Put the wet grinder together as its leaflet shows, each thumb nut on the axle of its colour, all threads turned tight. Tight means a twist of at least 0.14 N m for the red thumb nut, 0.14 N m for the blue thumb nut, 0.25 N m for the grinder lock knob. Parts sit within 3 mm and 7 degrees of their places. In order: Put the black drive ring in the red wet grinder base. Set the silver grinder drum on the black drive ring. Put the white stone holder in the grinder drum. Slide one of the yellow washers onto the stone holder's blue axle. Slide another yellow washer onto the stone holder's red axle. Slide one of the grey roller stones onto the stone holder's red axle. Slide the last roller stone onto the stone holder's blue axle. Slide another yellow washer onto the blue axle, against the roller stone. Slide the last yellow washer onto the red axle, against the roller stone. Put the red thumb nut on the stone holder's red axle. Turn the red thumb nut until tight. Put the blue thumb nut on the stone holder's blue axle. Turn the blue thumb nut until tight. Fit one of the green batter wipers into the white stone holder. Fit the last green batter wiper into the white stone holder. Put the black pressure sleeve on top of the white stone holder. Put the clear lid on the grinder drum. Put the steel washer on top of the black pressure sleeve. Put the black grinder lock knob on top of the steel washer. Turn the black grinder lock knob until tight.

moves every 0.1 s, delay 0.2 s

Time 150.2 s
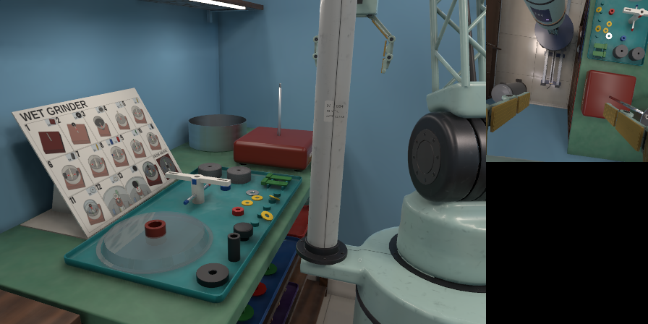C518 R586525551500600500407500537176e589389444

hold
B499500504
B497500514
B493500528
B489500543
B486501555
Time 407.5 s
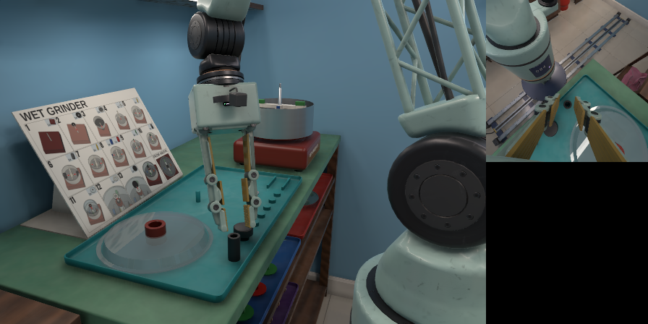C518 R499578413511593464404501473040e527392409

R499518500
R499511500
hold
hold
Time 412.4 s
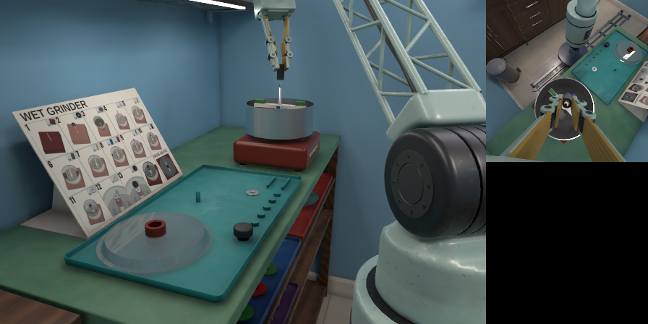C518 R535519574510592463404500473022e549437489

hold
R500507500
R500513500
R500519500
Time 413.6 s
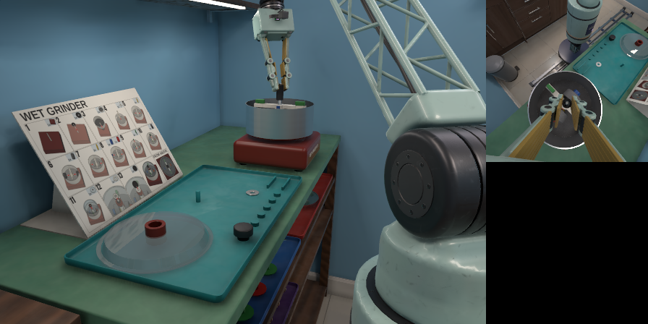C518 R535537574510592463404500473022e548439491

R500502500
hold
hold
R500501500500500500514
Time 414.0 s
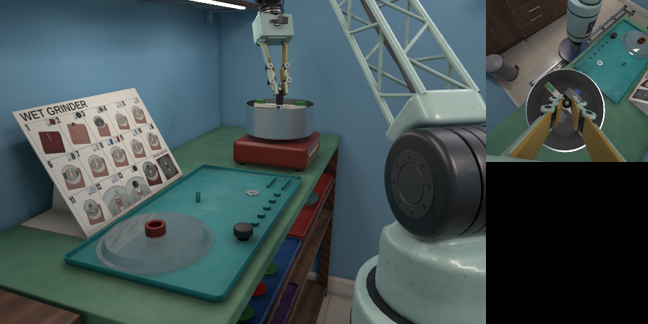C518 R534539574510593464404500473022e548439491

hold
hold
hold
hold
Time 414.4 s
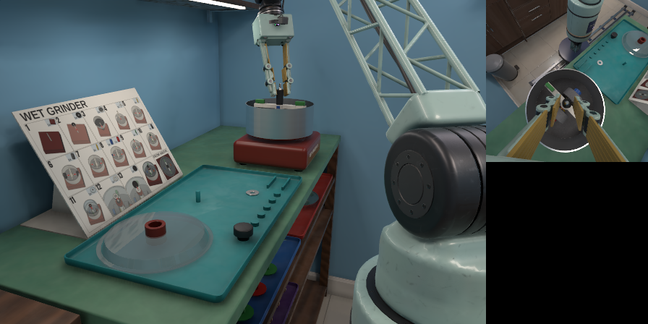C518 R534540574510593464404500473036e548439491

hold
R500488500
R500475500
R498464496
R496464491500500500519
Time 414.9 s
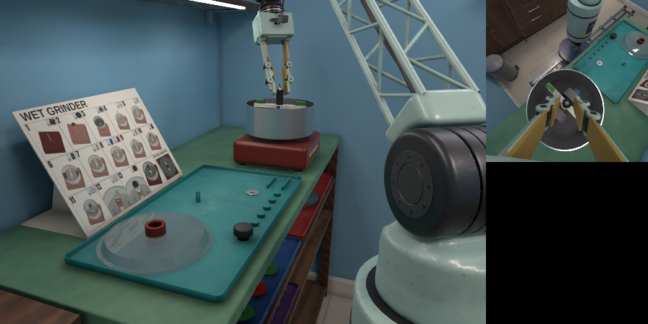C518 R534537574510593464404500473036e548439491

R491474481
R486488472500500500500
R481504462
R478512455
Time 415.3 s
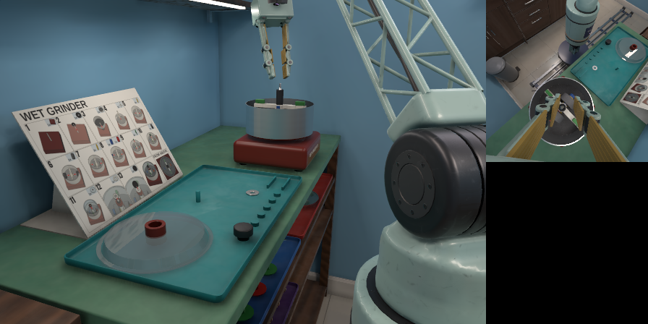C518 R532524569510593465404500473042e548433485

R477516453
R476516452500500501500
R477515452
R477515452
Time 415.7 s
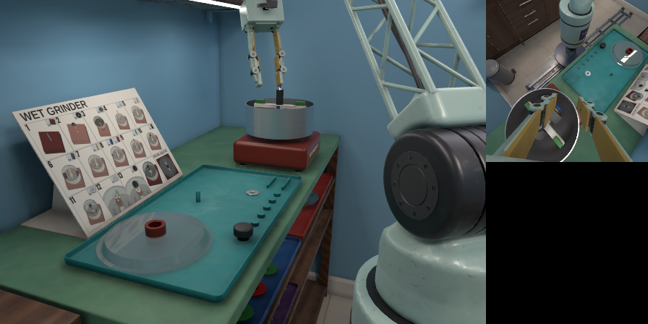C518 R523530551511593465404501473056e544422473

R476516453
R476516452
R476516452
R477516453
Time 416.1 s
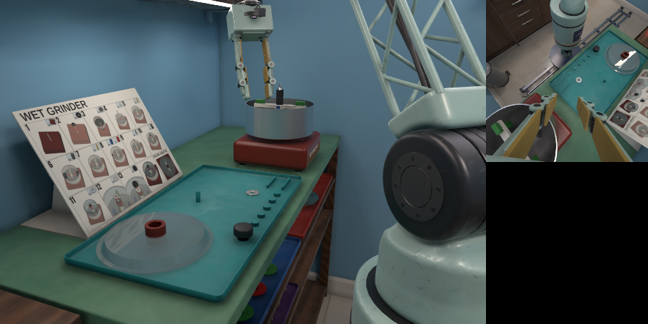C518 R513537531511593465404501473056e541413460

R476516453500501501500
R476516452
R476516452
R477517452
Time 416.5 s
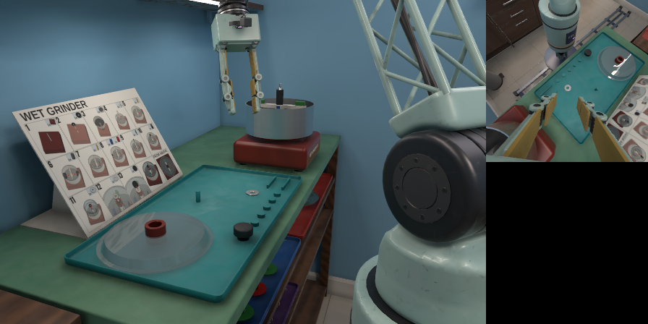C518 R502544512511593466404501473056e536407449

R476517453500500502500
R476516452
R477516452
R476517453
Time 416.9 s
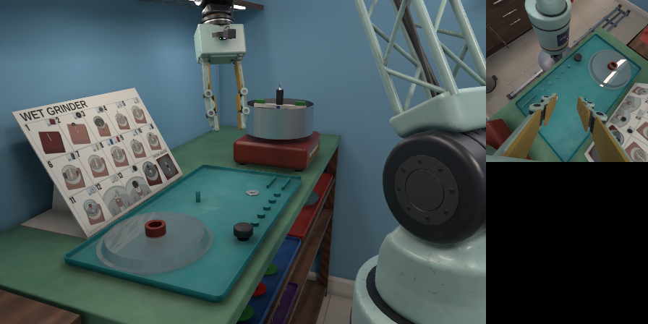C518 R492551492510594467404501473056e532402439

R476516452
R476516452
R476516452
R476517453
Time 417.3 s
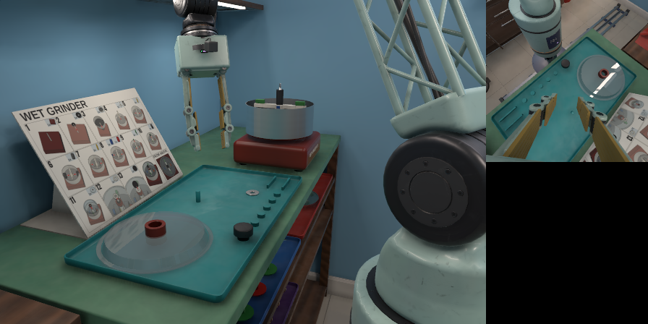C518 R482558472511594467404501473056e527400431

R476517452
R476517453
R476517452500501502500
R476517452
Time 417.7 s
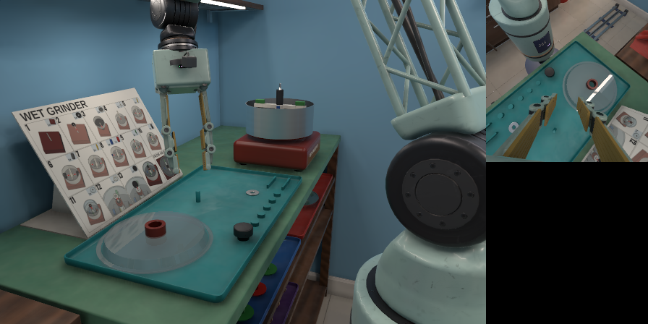C518 R472565453511594467404502473055e520399423

R476516453
R478515458
R484515470
R491514484
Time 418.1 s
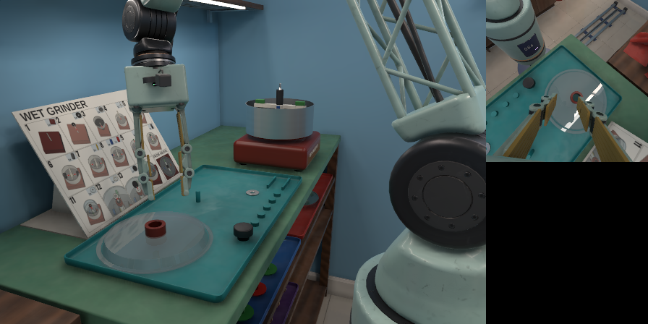C518 R462572434511594469404502473056e513400416

R496509496
hold
hold
R499500500
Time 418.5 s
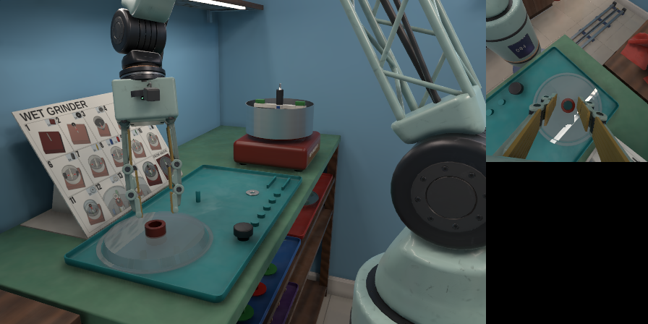C518 R459577427510594468404501473056e507401414

hold
hold
R498510499500499500500
R496519499
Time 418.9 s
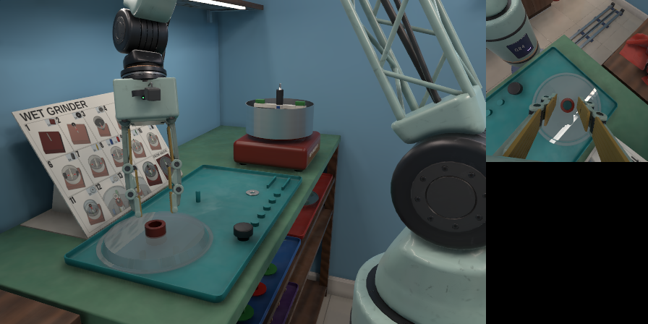C518 R459577427509594467404500473056e508401415

R496523499
R499519500
R500511500
hold
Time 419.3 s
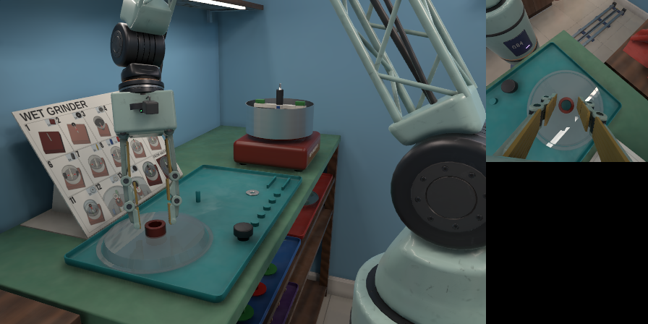C518 R458584427510594467404500472056e503405417

hold
R499499500500500500477
R500500500500500500500
R500500500
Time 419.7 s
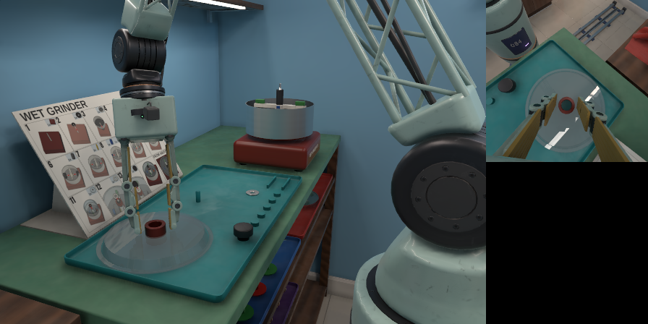C518 R458586427509594467404500473056e501406419

hold
hold
hold
hold
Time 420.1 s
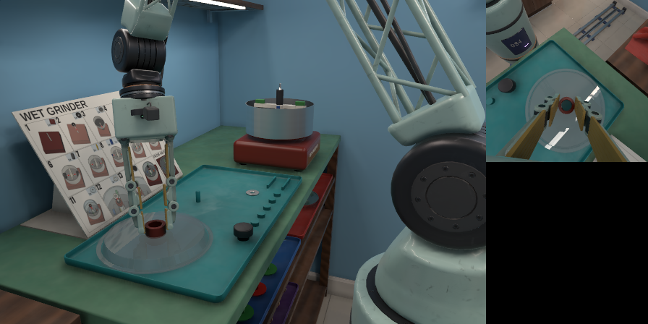C518 R458586427510594467404500473041e501406419

hold
R501488502
R504476505
R513466515
R521464525
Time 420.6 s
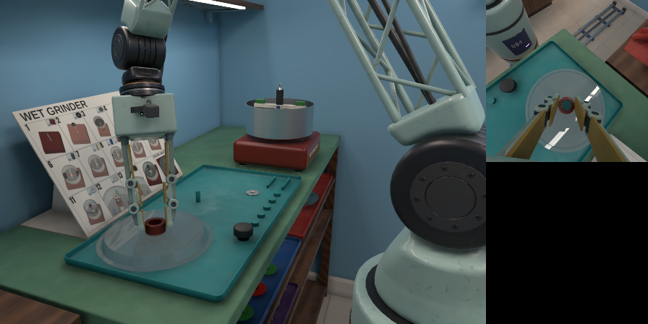C518 R458583427509594467404500473041e502405418

R527463531
R528464534
R529465535
R529465536
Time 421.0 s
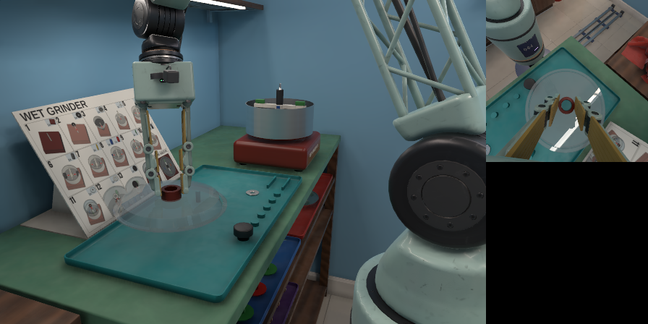C518 R467568437507594467404498473041e516398416

R528467537
R527469538
R526471540
R525473542
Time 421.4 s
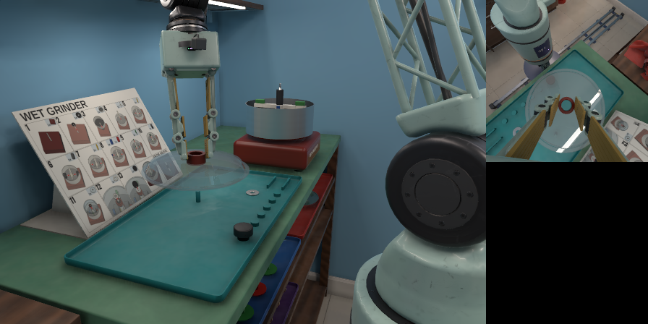C518 R479554452507594467404498473041e529394415

R524476545
R524478546
R523480548
R522482550
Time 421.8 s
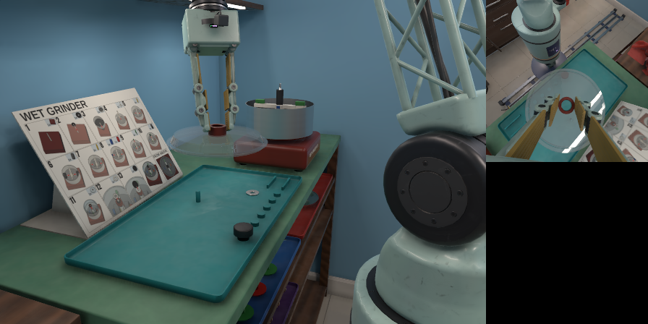C518 R490543469508594467404498473041e536393418

R521484551
R521485552
R520485552
R520486553
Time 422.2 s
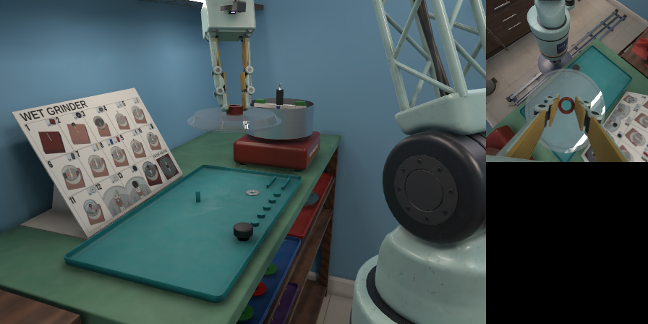C518 R499535489508594466404499473041e540395427

R520486552
R521486552
R521486552
R521486553
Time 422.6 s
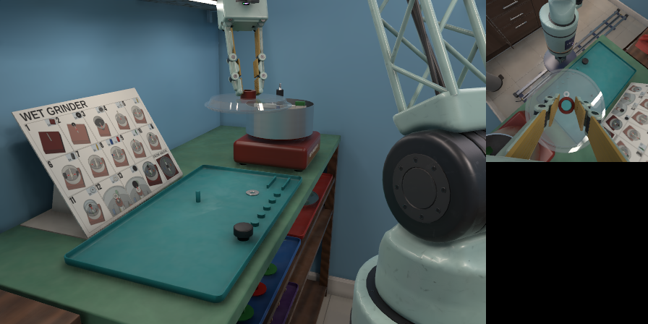C518 R508528510508594466404499473041e542399438

R520486553
R520485552
R520486552
R521486552
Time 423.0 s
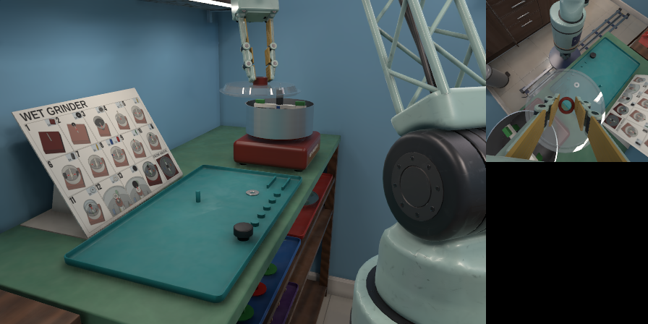C518 R517522531508594466404499473041e545406451

R521486552
R521486552
R520487552
R519490551
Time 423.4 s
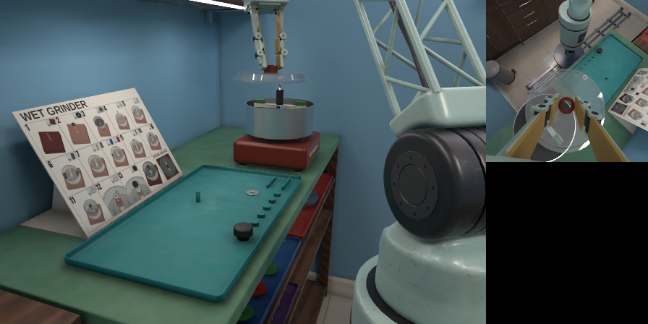C518 R526515552509594467404499473041e547415465

R516499541
R512510530
R506518517
R502519508
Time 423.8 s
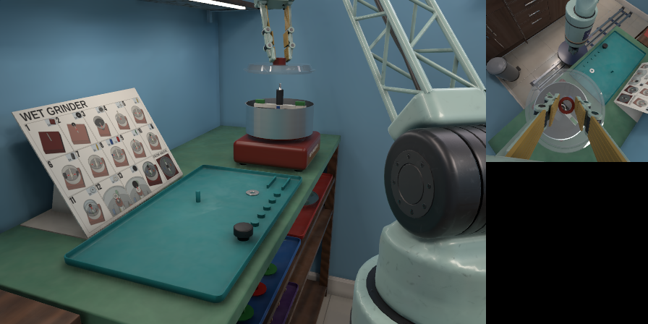C518 R534512570508594466404499473041e549428481

R500513502
hold
hold
hold
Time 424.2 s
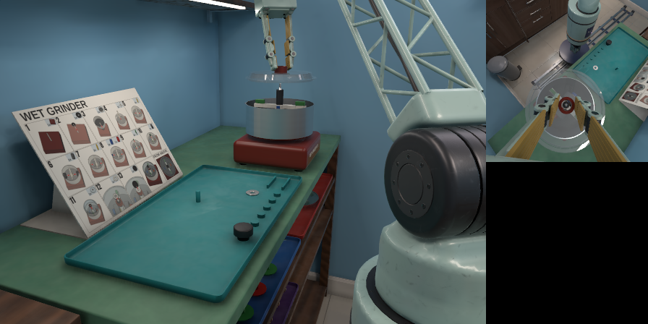C518 R535518573510594467404500473041e549433486

hold
R500510500
R500520499
R499525499
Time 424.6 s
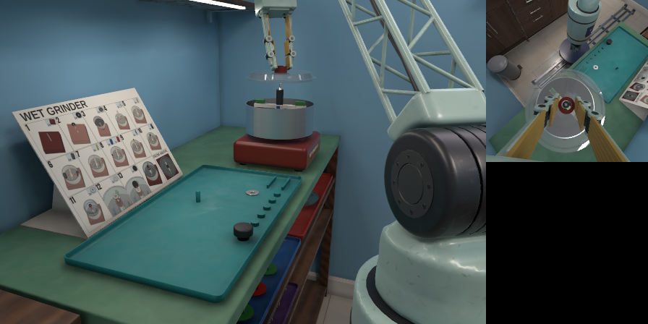C518 R535518573509594467404500473041e550432485

R499521499
R500517500
R500515500
R500514500
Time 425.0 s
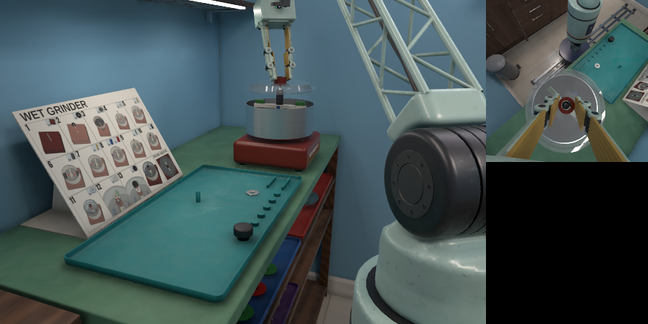C518 R535528573510594467404500473041e549433486

R500513500
R500514500
R500515500
R500514500
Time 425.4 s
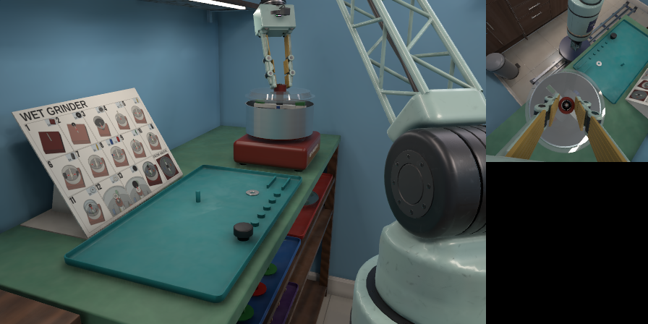C518 R535534573509594467404500473041e549434487

R500510500
R500505500
hold
hold
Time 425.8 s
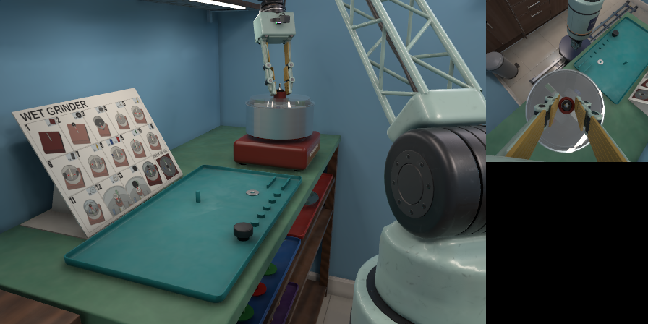C518 R535539573509594467404500473041e549435487

hold
R500501500500500500510
R500501500500500500509
hold
hold
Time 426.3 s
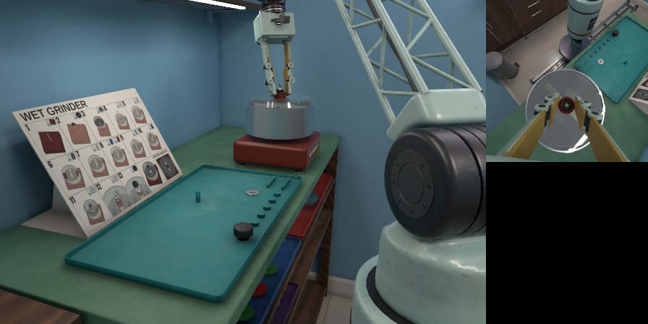C518 R535539573510594467404500473044e549435487

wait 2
R500488499
R499477498501500501495
R498470492502500501500
R496474486502500501500
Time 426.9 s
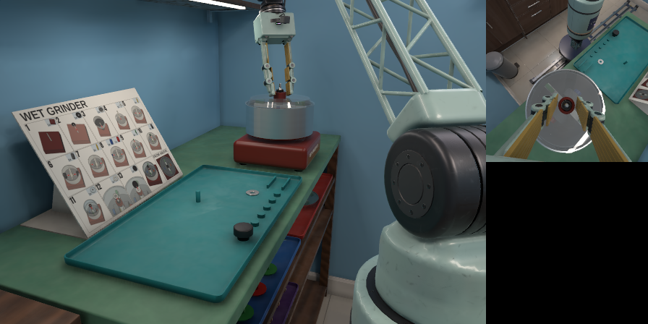C518 R535538573510594467404500473050e549435487

R493483476502500501500
R491495468503500501500
R489508459504500501500
R487517454504500501500
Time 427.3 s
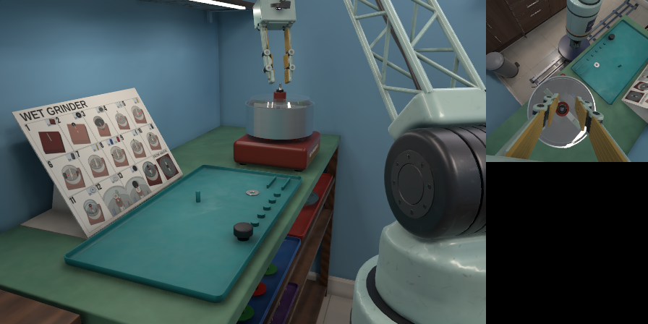C518 R533528568508595470404499473045e550426479

R486521451504500501500
R486521451503500501500
R486521451503500502500
R487522452504500502500
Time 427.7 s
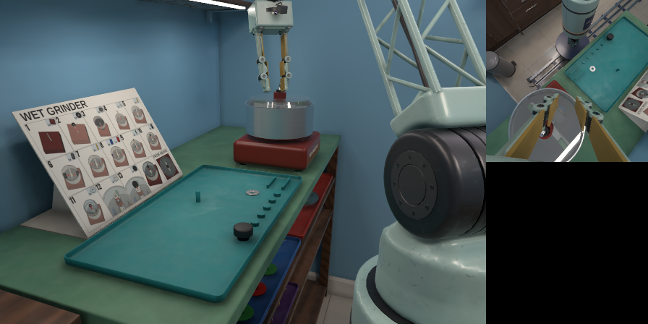C518 R528534549507597476404500473045e549413462

R487521451504500502500
R486522452504500502500
R487525454503500502500
R487528456503500502500
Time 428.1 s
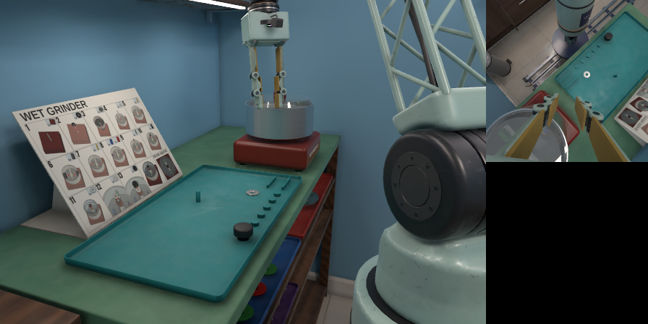C518 R522544529506598482404501472045e547403447

R488532459503501502500
R489535462503501502500
R490539465503500503500
R491541466503500503500
